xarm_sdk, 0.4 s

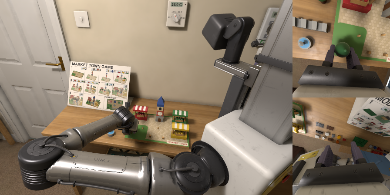R 213 -365 369, 0 0 -100, -19 -98 0, 51. L 449 212 68, 36 -32 -88, -64 -77 2, 34. Base. Camera -107 451 676, 71 -42 -56, -50 -86 1
right.set_servo_cartesian([213.1, -364.6, 368.9, 179.9, 0.0, -11.1])
right.set_gripper_position(466)
left.set_servo_cartesian([448.5, 211.8, 68.3, 179.0, -28.5, -39.3])
left.set_gripper_position(312)
base.move(0.0, 0.0, 0.0)

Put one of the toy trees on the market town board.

right.set_servo_cartesian([213.1, -364.2, 368.5, 180.0, 0.0, -11.1])
left.set_servo_cartesian([448.5, 212.7, 66.1, 178.9, -31.1, -39.3])
left.set_gripper_position(240)
base.move(0.1, 0.1, 0.0)
